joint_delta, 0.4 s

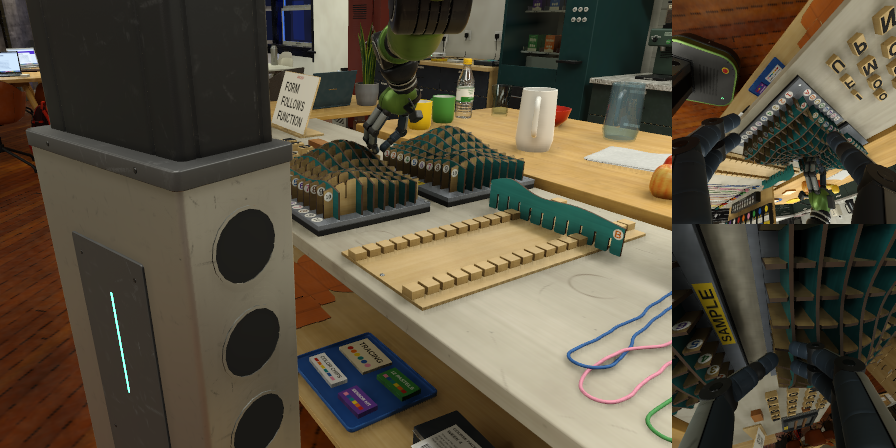R joints -41 39 44 -21 -52 -105, 590 244 112, -5 40 -92, -95 27 17, 12, tips 0 -15 145, 12 14 146, -12 14 147. L joints 68 -5 118 51 -88 147, 338 485 209, 30 -31 -90, 93 32 20, 94, tips 0 56 146, 12 -55 147, -12 -55 146. Torso joints 816. Base. Camera -376 -434 381, 72 60 -36, 64 -77 -1

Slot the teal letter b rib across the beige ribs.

R536433712534347397501t500500500i500500500m500500500 L500499502500500500501t500500500i500500500m500500500 B500500500
